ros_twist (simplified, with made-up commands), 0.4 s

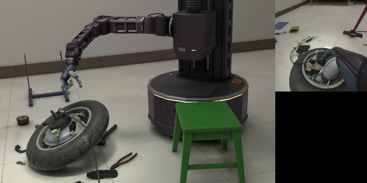R 529 -384 324, 16 66 -74, 74 -57 -35, 33, tips 13 8 105, 12 71 106, 6 37 62, -8 34 56, -18 32 50. Camera 1852 736 877, -81 -48 -32, -50 87 -4

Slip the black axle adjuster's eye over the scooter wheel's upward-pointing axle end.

twist: {linear: {x: -0.016, y: 0.008, z: 0.011}, angular: {x: 0.00, y: 0.00, z: 0.00}}
gripper: {position: 0.034}
thumb: {thumb_x: 0.000, thumb_y: 0.000, thumb_z: 0.000}
index: {index_x: 0.000, index_y: 0.000, index_z: 0.000}
middle: {middle_x: 0.000, middle_y: 0.000, middle_z: 0.000}
ring: {ring_x: 0.000, ring_y: 0.000, ring_z: 0.000}
little: {little_x: 0.000, little_y: 0.000, little_z: 0.000}
